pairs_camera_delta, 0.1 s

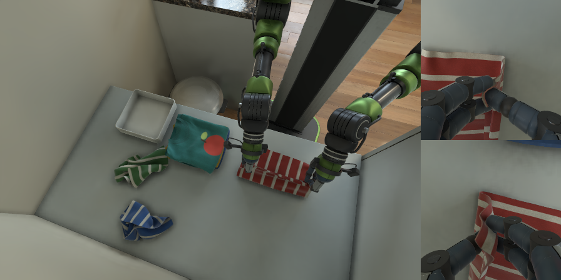R 128 86 772, 3 54 84, 9 -84 53, 0, tips 0 -3 145, 12 4 147, -12 3 147. L 329 136 727, -2 54 84, -33 79 -51, 0, tips 0 2 140, 12 -6 145, -12 -3 144. Base. Camera 831, -5 -37 -93

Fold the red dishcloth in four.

R: position x=+9 y=-15 z=+18 rotation rx=-5.8 ry=-0.1 rz=+2.0 thumb thumb_x=+0 thumb_y=+28 thumb_z=-19 index index_x=+0 index_y=-24 index_z=-14 middle middle_x=+0 middle_y=-25 middle_z=-15 | L: position x=+13 y=-15 z=+24 rotation rx=-6.3 ry=-1.2 rz=+1.9 thumb thumb_x=+0 thumb_y=-17 thumb_z=-11 index index_x=+0 index_y=+17 index_z=-9 middle middle_x=+0 middle_y=+16 middle_z=-8 | base forward=+0 left=+0 turn_left=+0.0
